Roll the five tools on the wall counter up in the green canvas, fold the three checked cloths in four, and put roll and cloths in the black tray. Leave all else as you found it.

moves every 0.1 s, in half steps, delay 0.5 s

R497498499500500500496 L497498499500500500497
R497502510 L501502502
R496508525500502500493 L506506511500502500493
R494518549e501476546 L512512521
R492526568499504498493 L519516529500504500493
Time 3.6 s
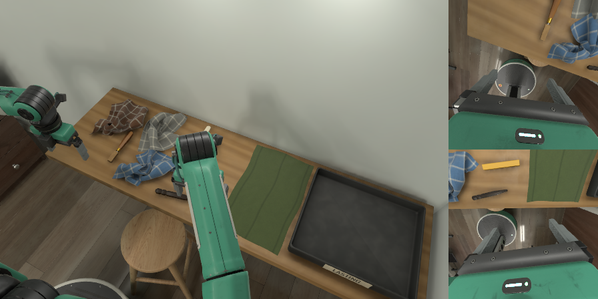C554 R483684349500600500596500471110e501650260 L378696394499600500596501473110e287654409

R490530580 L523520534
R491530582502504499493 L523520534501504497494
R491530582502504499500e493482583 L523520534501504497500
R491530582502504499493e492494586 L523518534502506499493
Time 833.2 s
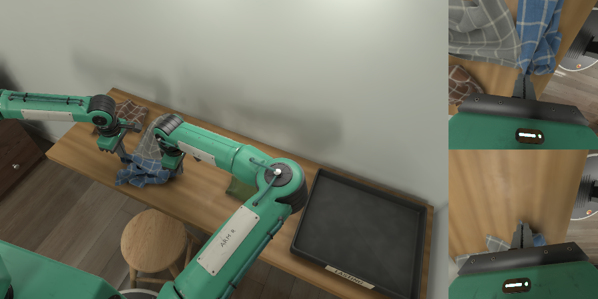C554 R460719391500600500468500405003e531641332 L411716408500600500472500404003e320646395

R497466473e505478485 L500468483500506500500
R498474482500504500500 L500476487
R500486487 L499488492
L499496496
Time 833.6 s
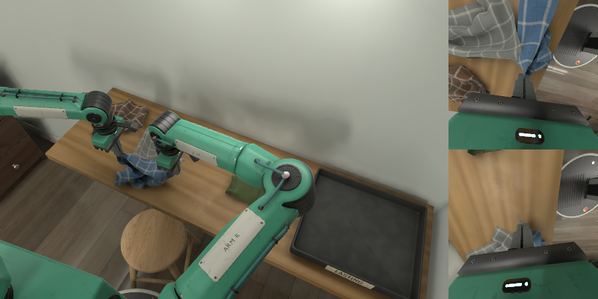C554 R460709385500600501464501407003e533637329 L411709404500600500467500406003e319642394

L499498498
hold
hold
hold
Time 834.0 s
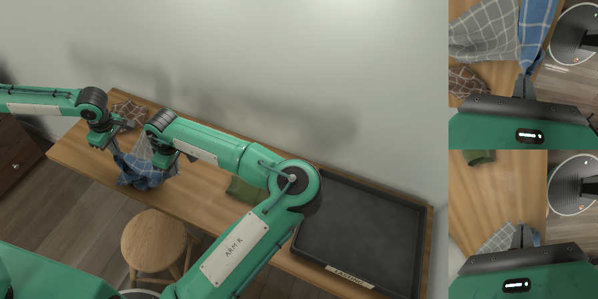C554 R459702380500600500461500408003e534632326 L411703401500600500463500407003e318639393

hold
R499498498504500505500 L499498498499500496500
R497498499506500511500 L499498498496500489500
R499500498509500518500 L501500497493500481500
R499500498510500524500 L501500497492500477500
R499500498512500528500 L501498497490500476500
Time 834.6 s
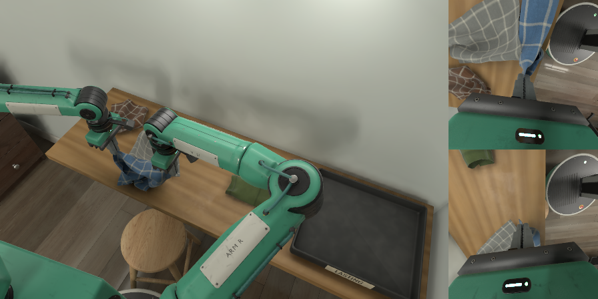C554 R460702380500600500461500408003e534632325 L411702401500600500463500407003e318639393

R499500498512500528500 L501498497489502474500
R499500498511500526500 L499498498491502474500
R499498498511500526500 L499498496491500475500e462526488
R499498498510500524500 L499496498490500478500
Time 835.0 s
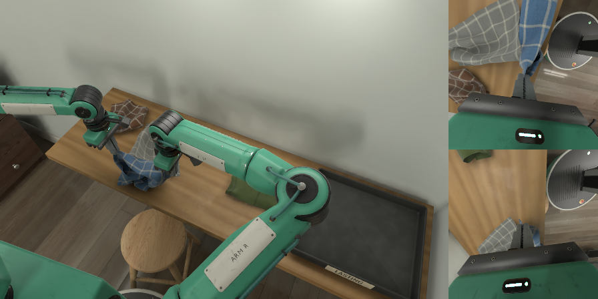C554 R459702380488599505461500408003e540636320 L411703401512599496463500407003e312643392

R499498498510500522500 L501498497491500480500
R499498498508500516500 L499498498495500485500
R499498498504500511500 L499498498496500489500
R499498498502500506500 L499498498
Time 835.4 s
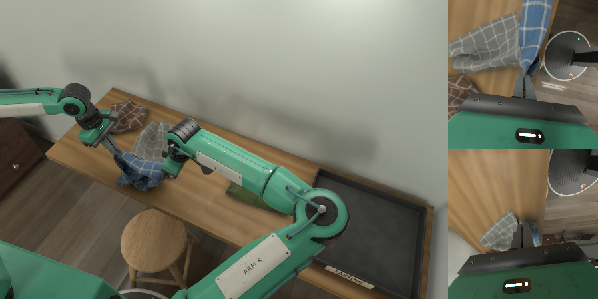C554 R459702380471595512461500408003e546641314 L412703400527596489462500407003e306648391

hold
hold
hold
hold
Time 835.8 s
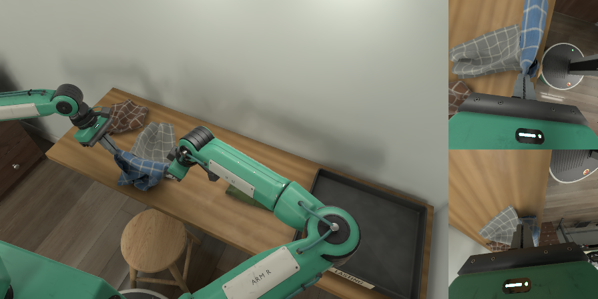C554 R459702380458589518461500408003e551647308 L412702400539591484463500407003e299652388

hold
hold
hold
R496504506497498499500 L501504496
R492510513495494498500 L501510496500498500500
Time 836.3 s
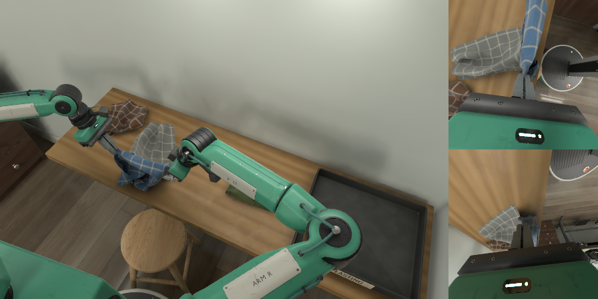C554 R459702380457588518461500408003e552648307 L412702400541590484463500407003e298653388

R488516521490492497500 L500520494500496500500
R486520526486490496500 L499524492500494500500
R485524531485488495500 L499526492500494500500
R483524531485488495500 L499524492500494500500e500504500
R485524531486488496500e460506554 L499524492500492500500
R485524531488488496500 L499520492502492499500
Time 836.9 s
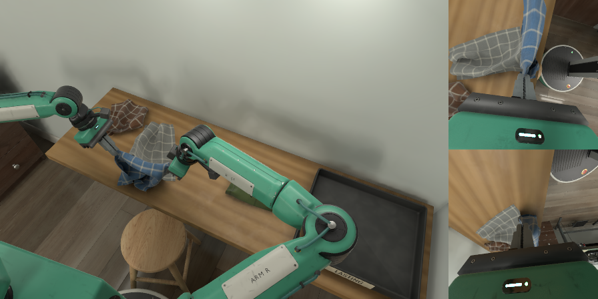C554 R458703382457589515463498407003e550648309 L412704400541590484464500407003e298654388

R485524531490490495500 L499520492500490500500
R485524531492490494500 L500520494501488502500
R487524530492488494500 L498520494501488502500
R487524530490488495500 L500518494501488502500
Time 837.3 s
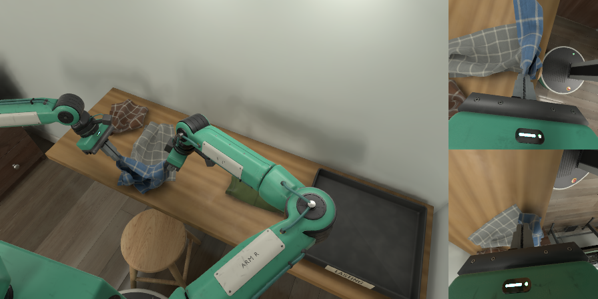C554 R455708389460592501471489405003e544650320 L412710399541590486468500405003e298656388

R485524531490488495500 L500518494501486502500
R485524531492488496500 L500516494501488502500
R488524525492490496500 L498514494501488502500
R491520522494492496500 L498510494501490502500
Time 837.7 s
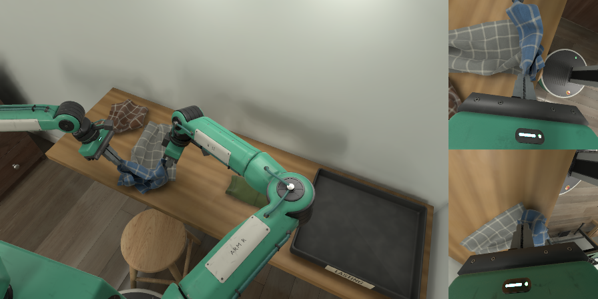C554 R452714397464593490479481404003e533652332 L412715397542590490477500403003e297657388

R493512517495494498500 L501506496501492502500
R495508510497494499500 L501504496501494502500
hold
R500500500
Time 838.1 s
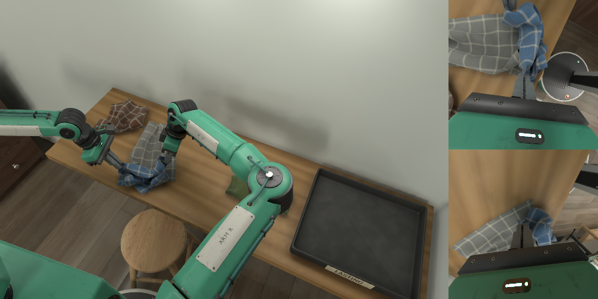C554 R449719403467593481486476404003e526655339 L412719397541591493484500401003e297657388

R501498497500500500500
hold
hold
R500504500502498493500
